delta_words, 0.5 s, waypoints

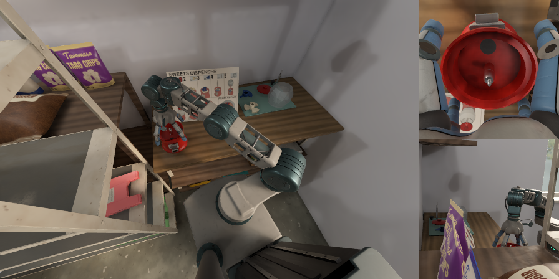R -208 589 454, 0 100 0, -83 0 56, 160, tips 0 -93 158, 93 0 158, 0 93 158, -93 0 158. Base. Camera 704, 0 83 56, 100 0 0

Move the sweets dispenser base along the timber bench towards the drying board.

R down 7 tipaway 0 close 7t500509500i491500500m500491500r509500500
